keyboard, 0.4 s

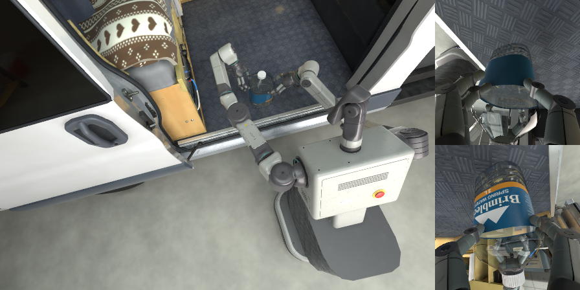R 151 1142 805, -73 67 15, -28 -8 -96, 81, tips 0 -48 145, 12 44 146, -12 54 146. L 9 1137 842, 41 89 -20, 26 10 96, 59, tips 0 36 145, 12 -45 146, -12 -35 145. Camera 1854, -14 92 37, 99 15 0

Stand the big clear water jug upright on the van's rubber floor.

R> d19 s7 x22 thumb 0 -14 2 index 0 11 1 middle 0 10 1 L> a16 r13 w3 i8 j2 z4 thumb 0 16 1 middle 0 -9 3
